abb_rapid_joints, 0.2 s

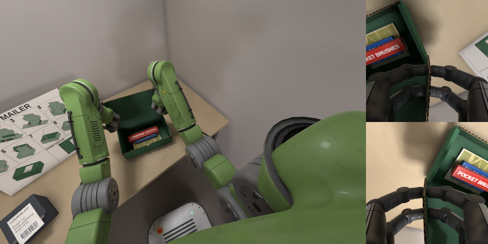R joints -8 2 63 62 117 149 10, 580 -137 168, 25 0 -97, -43 90 -11, 0, tips 19 -9 130, 18 5 130, -18 6 131, -18 -9 130. L joints -10 5 59 65 115 151 14, 581 121 169, 25 0 -97, 37 93 10, 0, tips 18 9 129, 18 -6 130, -18 -7 131, -18 7 131. Torso joints 675. Base. Camera 101 -30 712, 54 -24 -81, -41 -91 0
T_ROB_R: MoveAbsJ [-7.9,2.3,63.1,62.0,117.2,148.7,10.1], vmax, fine, tool0;
T_ROB_R: g_MoveTo 0.0;
T_ROB_R: Set_thumb [18.7,-9.2,129.5];
T_ROB_R: Set_index [18.4,5.1,129.9];
T_ROB_R: Set_middle [-18.4,5.8,130.8];
T_ROB_R: Set_ring [-18.4,-8.6,130.1];
T_ROB_L: MoveAbsJ [-10.0,4.6,59.2,64.8,114.5,150.9,13.7], vmax, fine, tool0;
T_ROB_L: g_MoveTo 0.0;
T_ROB_L: Set_thumb [18.3,8.6,129.5];
T_ROB_L: Set_index [18.4,-5.7,130.2];
T_ROB_L: Set_middle [-18.4,-7.4,131.3];
T_ROB_L: Set_ring [-18.4,7.0,130.9];
Set_torso [675.0];
Set_base [0.0,0.0,0.0];

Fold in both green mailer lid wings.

T_ROB_R: MoveAbsJ [-8.6,2.9,61.1,64.6,116.0,150.0,18.9], vmax, fine, tool0;
T_ROB_R: Set_thumb [18.7,-2.6,125.7];
T_ROB_R: Set_index [19.4,-5.8,123.0];
T_ROB_R: Set_middle [-17.4,-7.0,121.9];
T_ROB_R: Set_ring [-18.4,2.3,123.6];
T_ROB_L: MoveAbsJ [-10.8,5.5,56.7,67.2,113.1,152.1,23.1], vmax, fine, tool0;
T_ROB_L: Set_thumb [18.3,2.2,126.1];
T_ROB_L: Set_index [18.4,6.4,121.9];
T_ROB_L: Set_middle [-18.4,6.2,122.8];
T_ROB_L: Set_ring [-18.4,-5.7,122.9];
Set_base [0.1,0.0,0.0];
